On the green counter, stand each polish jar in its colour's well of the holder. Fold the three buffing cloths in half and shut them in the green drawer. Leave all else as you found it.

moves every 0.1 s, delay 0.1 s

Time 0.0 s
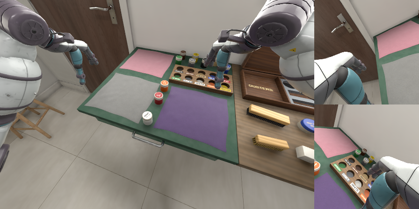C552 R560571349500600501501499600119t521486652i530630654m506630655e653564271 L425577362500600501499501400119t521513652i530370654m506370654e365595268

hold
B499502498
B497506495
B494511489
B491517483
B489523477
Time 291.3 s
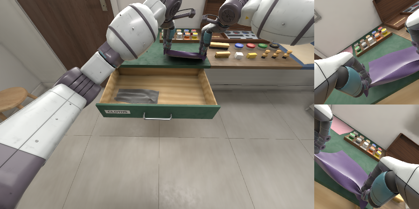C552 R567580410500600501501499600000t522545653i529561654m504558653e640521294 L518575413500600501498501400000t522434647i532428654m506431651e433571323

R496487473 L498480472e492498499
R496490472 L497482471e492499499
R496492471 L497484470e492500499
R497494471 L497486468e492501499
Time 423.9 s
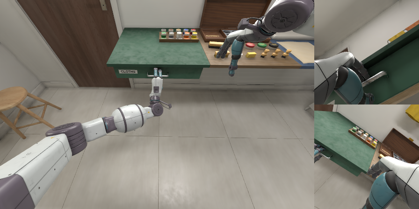C552 R581572368501600498501502600119t521487652i530630654m506630654e664523261 L505625413501514599500599486043t522472653i530410656m506409655e413611293

L499499473i500500499e487503491
L499500470e485502490
L497498471t500503500i500497500m500498500
L496498470t500506500i500494500m500494500
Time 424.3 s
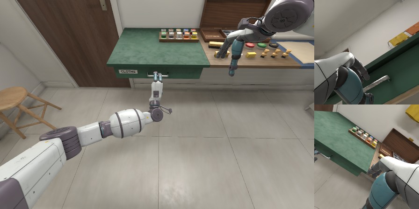C552 R581572368501600499501501600119t521487652i530630654m506630654e664523261 L505625402501515599500599485041t521472653i530412655m506411654e408613289

L493496470t500509500i500491500m500491500
L491496470t500511500i500489500m500489500
L489494472t500512500i500489500m500489500e480498488
L488494473t500512500i500488500m500489500
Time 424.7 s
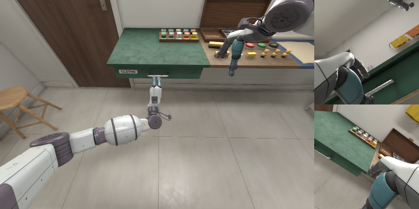C552 R581572368501600499501501600119t521487652i530630654m506630654e664523261 L503624390501515599500599485058t521481653i530403655m506403654e401615283

L487493474t500512500i500489500m500489500
L487494473t500511500i500489500m500489500
L486493473t500511500i500489500m500489500e480496487
L487494474t500511500i500489500m500489500e481495489
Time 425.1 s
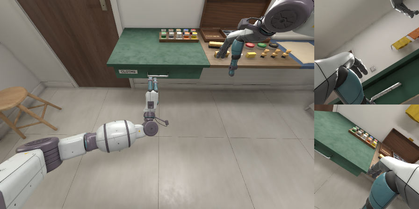C552 R581572368500600499501501600119t521487652i530630654m506630654e664523261 L498621379501515599500599485086t521495653i530389655m506389654e393614277

L487494477t500512500m500489500
L489495480t500511499i499494500m500488500
L491495483t500508499i499494500
L494497487i500493499
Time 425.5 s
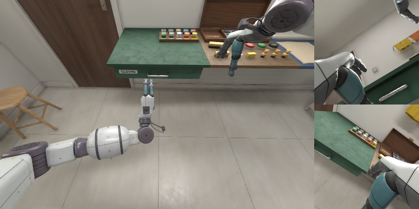C552 R581572368501600499501501600119t521487652i530630654m506630654e664523261 L493619369501515599500599485114t521510653i530377655m506375655e386612273

L496498491
L498498496
hold
hold
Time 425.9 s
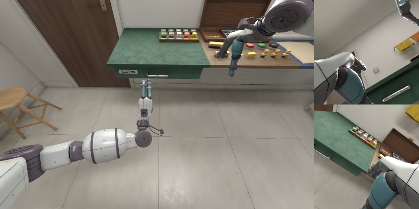C552 R581572368501600499501501600119t521487652i530630654m506630654e664523261 L491618365501515599500599485119t521514651i530371654m506370654e383612270

hold
hold
hold
hold
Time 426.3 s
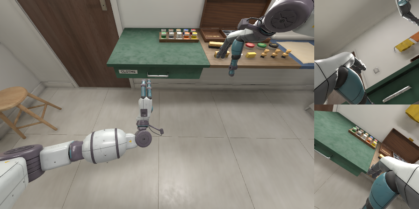C552 R581572368501600499501501600119t521487652i530630654m506630654e664523261 L491618365501514599500599486119t521514651i530370654m506370654e383612270

hold
hold
hold
hold
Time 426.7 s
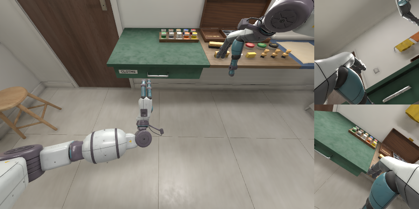C552 R581572368501600499501501600119t521487652i530630654m506630654e664523261 L491618365501514599500599486119t521514651i530370654m506370654e383612270

done
